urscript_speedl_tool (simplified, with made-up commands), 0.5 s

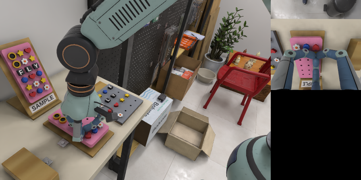R -86 425 342, -1 100 -1, -87 -1 -50, 3, tips 0 -9 130, 8 4 130, -8 5 130. Base. Camera 464, 9 60 79, 99 -15 0

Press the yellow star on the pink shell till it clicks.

speedl(in_tool([0.033, -0.019, -0.054, 0.00, 0.00, 0.00]), a=5)
rq_move(255)
set_thumb([0.000, 0.000, 0.000])
set_index([0.000, 0.000, -0.002])
set_middle([0.000, -0.001, 0.000])
set_base([0.000, 0.000, 0.000])
